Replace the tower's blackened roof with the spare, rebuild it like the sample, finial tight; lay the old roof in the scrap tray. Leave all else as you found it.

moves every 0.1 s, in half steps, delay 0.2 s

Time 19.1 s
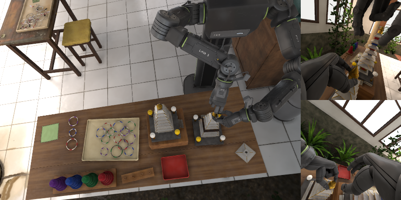C564 R550707341500600500467500406034t513516605i520562605m505563606r492533556l482533550e495646405 L551735341439558554566500575006t513472603i512442604m506463554r492466549l482466544e646712388

L503498503500456500500
L503498503500450500500i511548466r499499499l500499499
L498500508499450502500
L495500511499450502500i511546469
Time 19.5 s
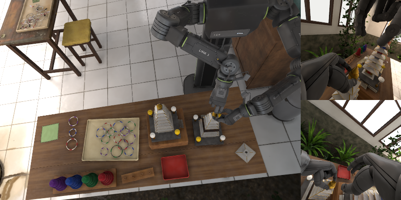C564 R550707341500600500467500406034t513516605i520562605m505563606r492533556l482533550e495646405 L551734341429558540549499587006t511471603i513443604m506462553r492465548l482466544e653709389

L488498516499452502500t509465474i510542471r500499500
L484496521499450502500t506483487i507533478
L485494522499448502500t505487492i506530483m500500501
L488492521497454503500t502510507i500498502m500501510r500502508l501502507
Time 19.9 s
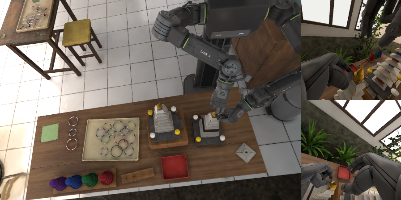C564 R551708340499600500467500406034t513516605i520562605m505563606r492533556l482533550e496646405 L553735339421558519523499597000t511454596i514452602m506463553r491465547l482465543e658704390

L488494516m500501508r500502507l501502506
Li500500501m499500507r500501506l500502505
Lm499500502r500500501
Lm500500501
